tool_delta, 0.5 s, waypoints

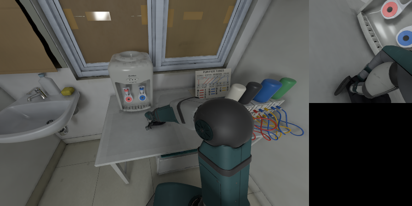R -28 615 473, 11 99 9, -57 -1 82, 0, tips 15 37 125, 17 51 125, 6 45 62. Base. Camera 1397, 0 66 75, 100 0 0

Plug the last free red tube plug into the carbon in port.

R498539511502523533500t502518494i503484494m500500500 B500500500
